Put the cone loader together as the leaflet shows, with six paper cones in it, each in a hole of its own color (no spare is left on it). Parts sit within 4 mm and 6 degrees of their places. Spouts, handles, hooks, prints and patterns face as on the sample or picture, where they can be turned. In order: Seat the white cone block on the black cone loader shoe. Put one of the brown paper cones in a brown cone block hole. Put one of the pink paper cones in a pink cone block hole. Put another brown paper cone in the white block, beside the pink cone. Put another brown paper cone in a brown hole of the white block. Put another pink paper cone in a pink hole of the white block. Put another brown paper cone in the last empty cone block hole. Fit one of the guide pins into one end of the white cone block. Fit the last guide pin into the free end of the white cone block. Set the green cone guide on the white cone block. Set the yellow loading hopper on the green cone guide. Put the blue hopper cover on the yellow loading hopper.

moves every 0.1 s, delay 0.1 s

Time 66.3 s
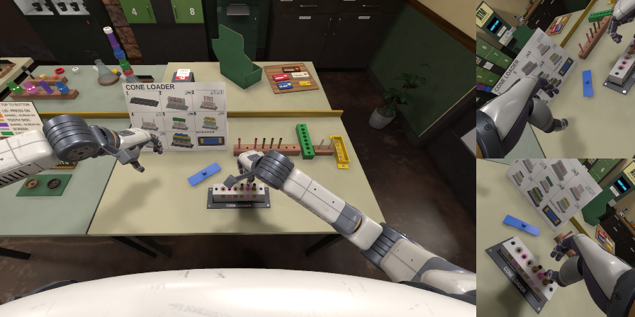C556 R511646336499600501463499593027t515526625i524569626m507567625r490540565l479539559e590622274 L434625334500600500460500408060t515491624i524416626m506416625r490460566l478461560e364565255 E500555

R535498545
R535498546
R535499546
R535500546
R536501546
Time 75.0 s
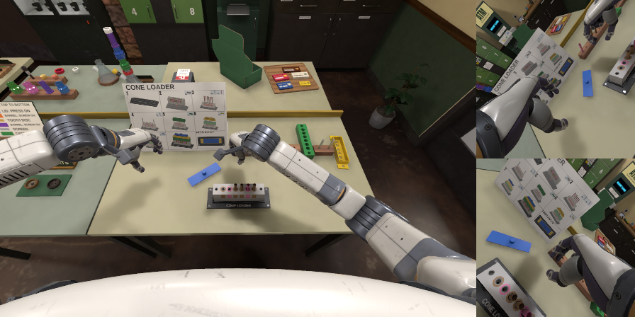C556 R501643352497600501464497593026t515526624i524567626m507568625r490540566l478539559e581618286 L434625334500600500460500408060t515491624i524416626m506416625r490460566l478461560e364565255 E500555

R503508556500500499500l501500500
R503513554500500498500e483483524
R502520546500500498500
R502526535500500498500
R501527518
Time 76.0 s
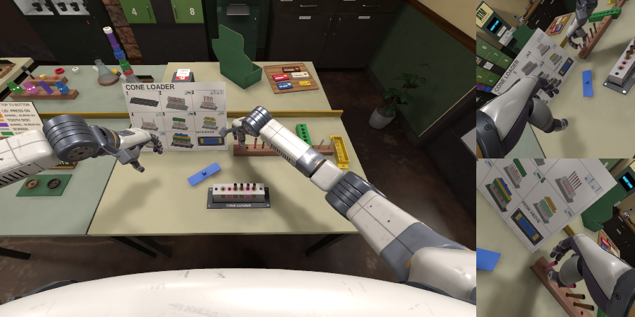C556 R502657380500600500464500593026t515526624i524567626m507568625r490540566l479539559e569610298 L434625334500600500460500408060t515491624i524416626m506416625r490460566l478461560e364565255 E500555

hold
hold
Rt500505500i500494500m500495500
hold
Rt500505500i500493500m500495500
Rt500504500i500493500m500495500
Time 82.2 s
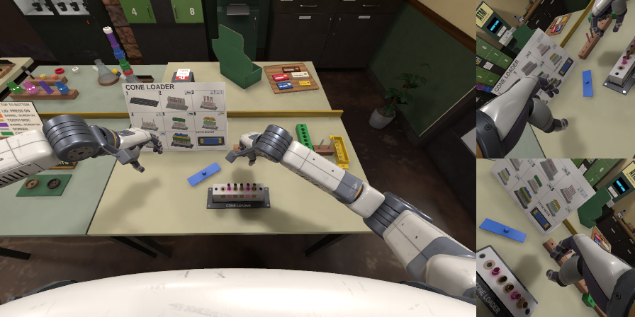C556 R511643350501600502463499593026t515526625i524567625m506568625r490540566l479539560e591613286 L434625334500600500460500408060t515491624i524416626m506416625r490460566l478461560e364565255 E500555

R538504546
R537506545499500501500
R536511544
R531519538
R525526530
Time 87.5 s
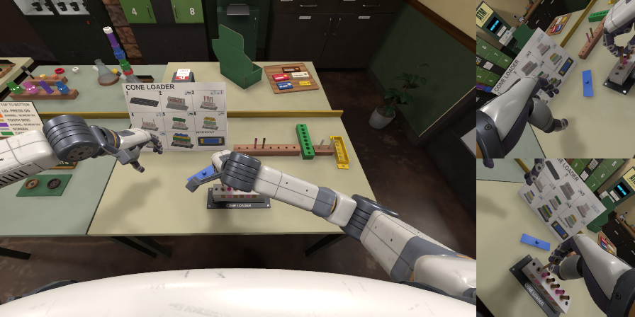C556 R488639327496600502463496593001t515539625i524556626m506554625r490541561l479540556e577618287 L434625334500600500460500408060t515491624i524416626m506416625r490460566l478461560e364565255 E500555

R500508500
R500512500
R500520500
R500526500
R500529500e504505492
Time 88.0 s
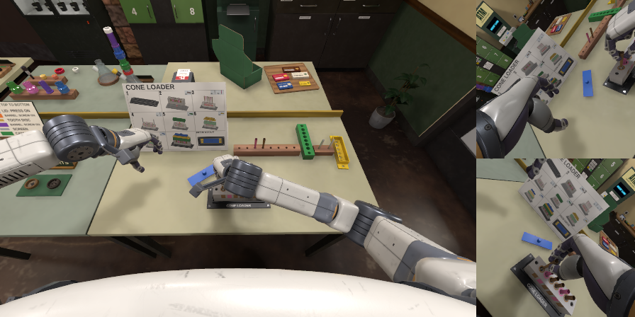C556 R488645326495600503463495593001t515539625i524556626m506554625r490541561l479540556e579620284 L434625334500600500460500408060t515491624i524416626m506416625r490460566l478461560e364565255 E500555

R500527500e504504493
R500522500
R500515500
R500508500
hold
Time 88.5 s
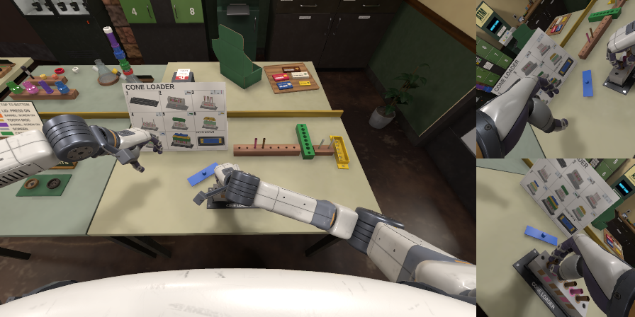C556 R488656326495600503463495593001t515539625i524556626m506554625r490541561l479540556e580622281 L434625334500600500460500408060t515491624i524416626m506416625r490460566l478461560e364565255 E500555

hold
hold
R500499500t500503499i500498499m500499500
Rt500501500i500499500
Rt500499500i500501500m500501500
R500498500t500497500i500503500m500503500
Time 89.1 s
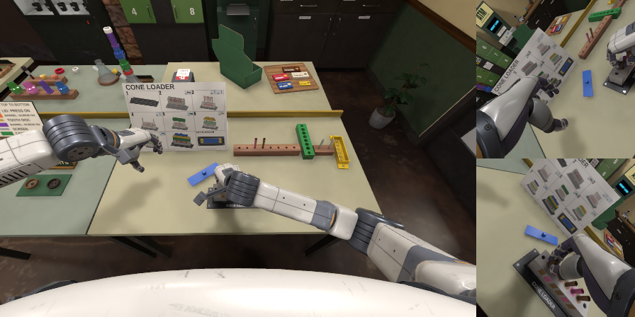C556 R488656326495600503463495593001t516539625i524556626m506555626r490541561l479540556e580622280 L434625334500600500460500408060t515491624i524416626m506416625r490460566l478461560e364565255 E500555

R500490500t500495500i500505500m500505500
R502480501t500487500i501513500m500514500r500500502l500500502
R512471507t500490500i499509500m500511500r500499503
R526469514m500506500r500499503
R541477522i499500500l500500502e534481507
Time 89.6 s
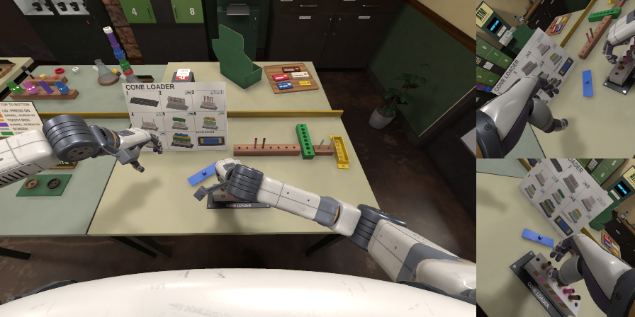C556 R491648328495600504463495593025t515527625i524568626m506567625r490540564l479540557e581620282 L434625334500600500460500408060t515491624i524416626m506416625r490460566l478461560e364565255 E500555

R550488527500500499500r500500502e542479502
R555497530l500499501e545479496
R556502530e543479491
R556504530l500499501e541479489
R555505530e537479489
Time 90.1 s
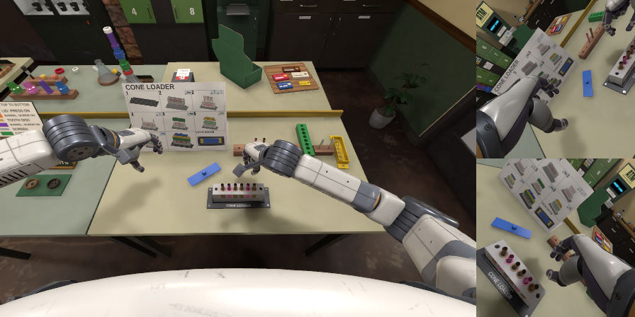C556 R514644341496600503463495593026t515526625i523567626m506567625r490540566l479539559e599611282 L434625334500600500460500408060t515491624i524416626m506416625r490460566l478461560e364565255 E500555

R556505530e533479489
R557505530501501499500e530478490
R556505530
R555505530
R556505530
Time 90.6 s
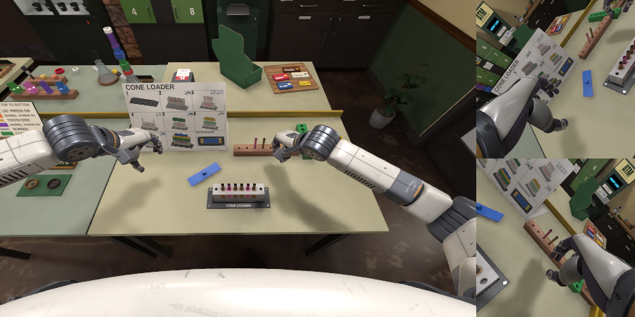C556 R543647357496600504464495593026t515526625i523567626m506567625r490540566l478539560e616599277 L434625334500600500460500408060t515491624i524416626m506416625r490460566l478461560e364565255 E500555

R555505529
R556505530500500499500
R555505530
R555506530
R555507529
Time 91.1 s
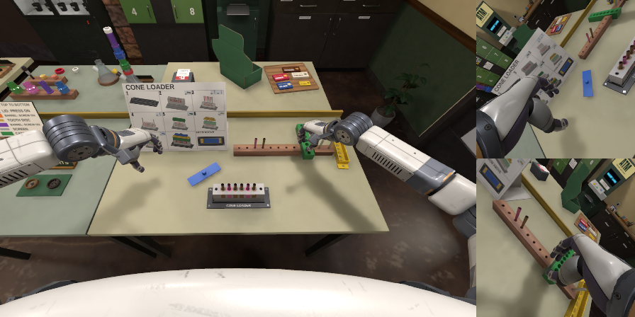C556 R569649371497600504464495593026t515526625i523567626m506567625r490540566l478539560e622592277 L434625334500600500460500408060t515491624i524416626m506416625r490460566l478461560e364565255 E500555

R552511527
R546516524501500499500
R530520516
R515521509
R504517503
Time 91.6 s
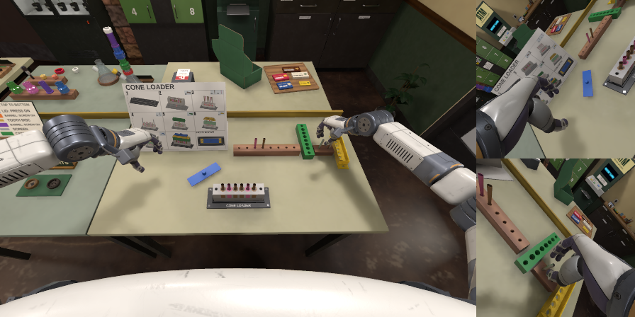C556 R587656381498600504464495593026t515526625i523567626m506567625r490540566l478539560e620592279 L434625334500600500460500408060t515491624i524416626m506416625r490460566l478461560e364565255 E500555

R501511500
R500505499
hold
hold
Rt500506500i500494500m500495500
hold
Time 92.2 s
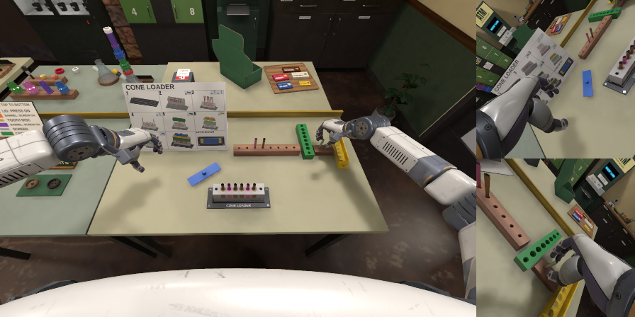C556 R588659381498600505464495593026t515526625i523567626m506567625r490540566l478539560e618594280 L434625334500600500460500408060t515491624i524416626m506416625r490460566l478461560e364565255 E500555

Rt500506500i500493500m500494500
Rt500505500i500493500m500494500
Rt499505500i500493500m500494500
Rt499505500i500493500m500494500
Rt500506500i500494500m500494500
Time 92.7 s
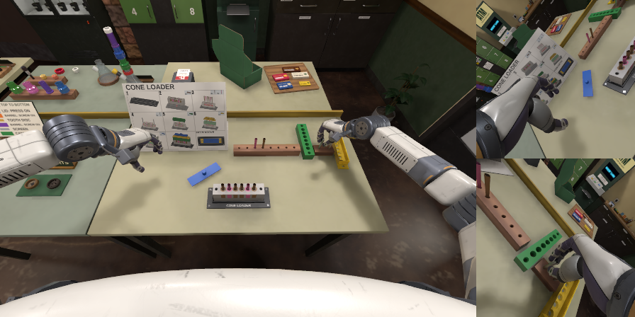C556 R588659381498600505464495593005t515536625i524556626m506557626r490540566l478539560e619594280 L434625334500600500460500408060t515491624i524416626m506416625r490460566l478461560e364565255 E500555

Rt500506500m500494500
Rt500503499i500496499m500498499
Rt501506497i499496498m500498498r500500498l501500498
R500499500r500500497l501500497
R500491500t501508498i499495499m499495499
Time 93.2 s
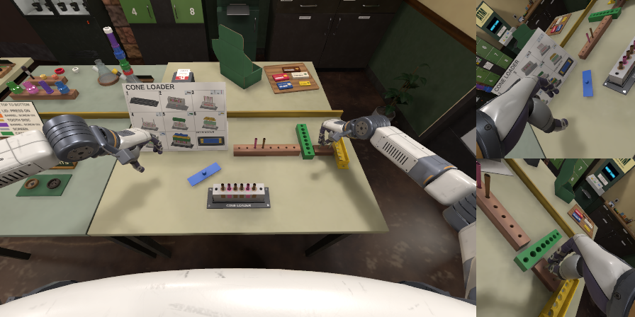C556 R588659381498600505464495593000t515538625i524551626m507554626r490540566l479539559e619594280 L434625334500600500460500408060t515491624i524416626m506416625r490460566l478461560e364565255 E500555

R500480500m499495498r500500497l500500498
R499464500e511483499
R497453498
R490447492m500497499r499501499l500501499
R480450484
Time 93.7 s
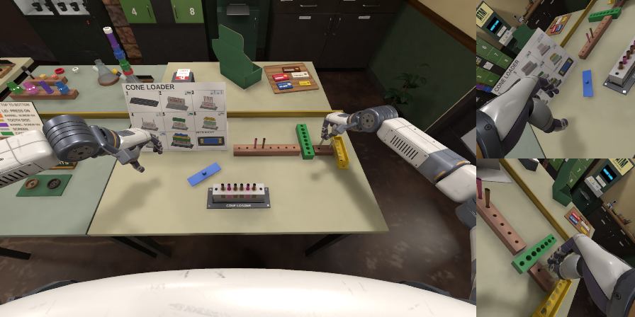C556 R587648381498600505464495593000t515540625i524550626m506552625r491540562l479539556e622589279 L434625334500600500460500408060t515491624i524416626m506416625r490460566l478461560e364565255 E500555

R468462474
R459476468
R454489463
R452496462
R452500461
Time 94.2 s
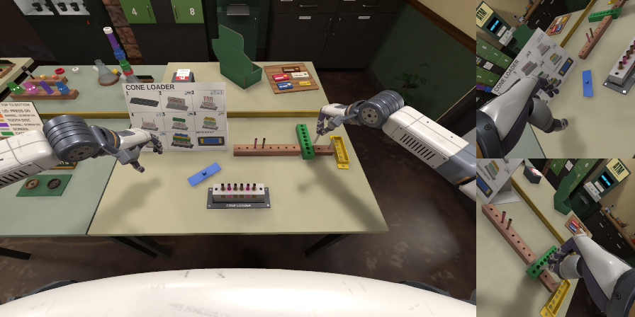C556 R573632369498600505464495593000t515540625i524550626m506552626r490541561l478540555e627584275 L434625334500600500460500408060t515491624i524416626m506416625r490460566l478461560e364565255 E500555

R452500462
R452499463
R452500463
R452500462e488515507
R451500461e484517510
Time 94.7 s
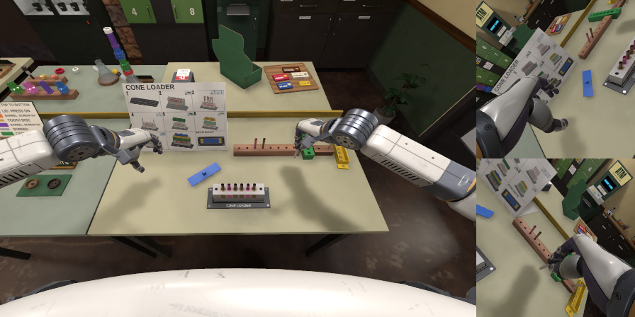C556 R550632351498600505464494593000t515540625i524550626m506552626r490541561l478540555e625590274 L434625334500600500460500408060t515491624i524416626m506416625r490460566l478461560e364565255 E500555

R452499462r500501499l500500499
R452502463
R456508465
R462514470
R475519479t501503499
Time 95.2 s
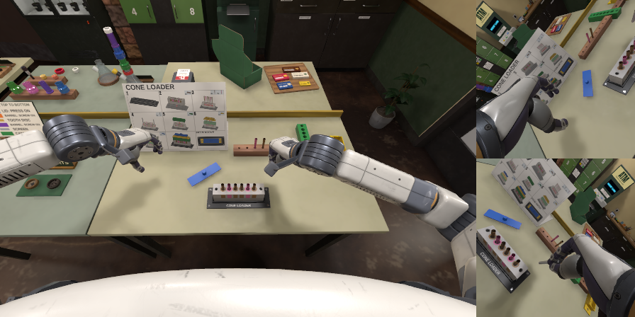C556 R528633333498600505464494593000t515543624i524548625m506551625r490542560l478540554e615600278 L434625334500600500460500408060t515491624i524416626m506416625r490460566l478461560e364565255 E500555

R486520489
R496515497
R499510499
hold
hold
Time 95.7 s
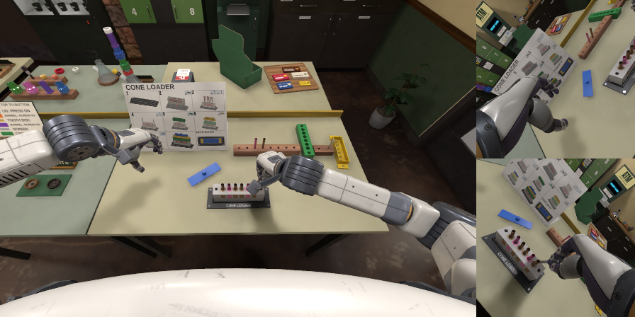C556 R521640327498600505464495593000t515543624i524548625m506551625r490542560l478540554e610606277 L434625334500600500460500408060t515491624i524416626m506416625r490460566l478461560e364565255 E500555

hold
R500502500497500494500
R500504499495500487500
R498504499493500483500e476500527
R498504499494500484500
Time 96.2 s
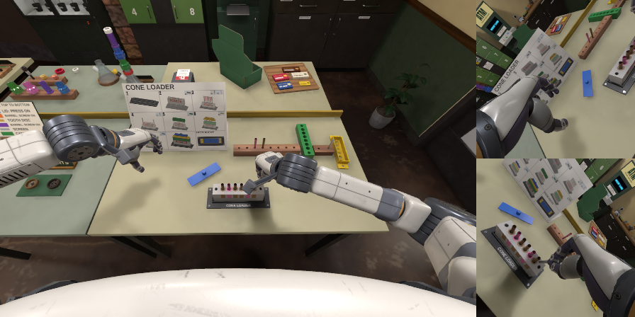C556 R521642327511599500464504593000t515543624i524548625m506551625r490542560l478540554e605607282 L434625334500600500460500408060t515491624i524416626m506416625r490460566l478461560e364565255 E500555

R499502500496500489500
R500502499
hold
hold
hold
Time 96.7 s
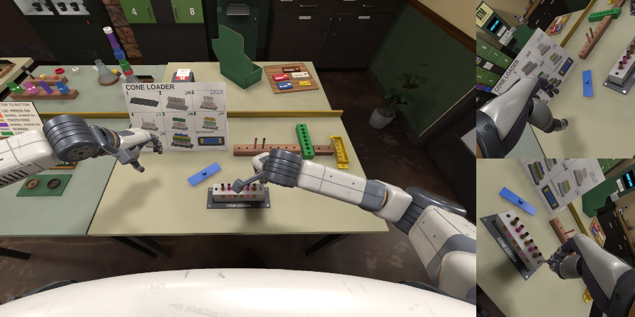C556 R522642326520598496464511593000t514543624i524548625m506551625r490542560l478540554e601607286 L434625334500600500460500408060t515491624i524416626m506416625r490460566l478461560e364565255 E500555

hold
R499500499500500498500
R498499498501500496500
R498499499501500496500
R498500500
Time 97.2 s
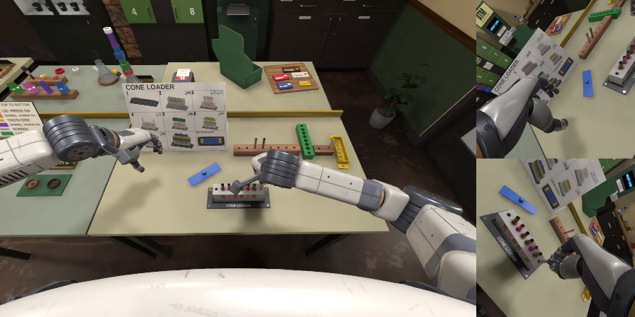C556 R521642326524597497465511593000t514543624i524548625m506551625r490542560l478540554e599607287 L434625334500600500460500408060t515491624i524416626m506416625r490460566l478461560e364565255 E500555

R500504500
R500509500
R501516500
R500520500
R500520499
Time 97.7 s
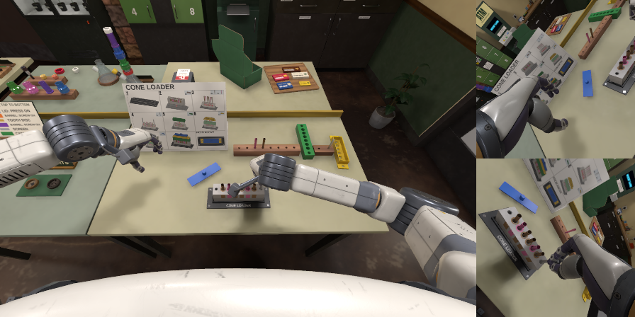C556 R521647326524597497465512593000t514543624i524548625m506551625r490542560l478540554e599608286 L434625334500600500460500408060t515491624i524416626m506416625r490460566l478461560e364565255 E500555

R500516500
R500509500
hold
hold
hold
hold
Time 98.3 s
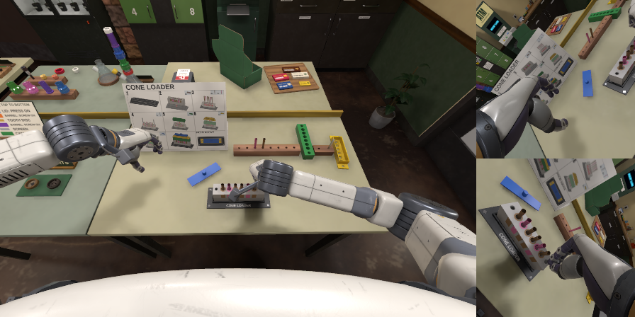C556 R521651326524597497465511593000t514543624i524548625m506551625r490542560l478540554e599609284 L434625334500600500460500408060t515491624i524416626m506416625r490460566l478461560e364565255 E500555

hold
hold
hold
Rt501501499i499500500m500500499r500500501l501500501
R500500500t501494500i501507501m501507500r500499503l501500502
Rt501486501i502514501m501514500r500498504l501499504
